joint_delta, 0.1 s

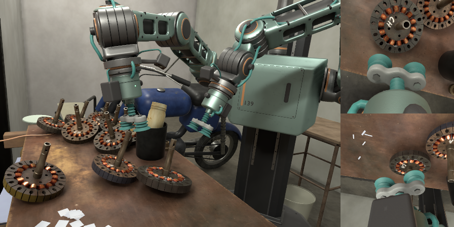R joints 118 2 4 39 -44 -77 59, 708 -162 840, -3 23 -97, -28 -94 -21, 40. L joints 133 -3 59 98 41 -10 167, 541 -94 806, 42 -26 -87, -50 -87 2, 40. Torso joints 412. Camera 1103 121 995, -86 -45 -24, -48 88 6

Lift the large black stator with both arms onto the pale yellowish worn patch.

R501502507495502491501500 L505502503500503494499500 T474
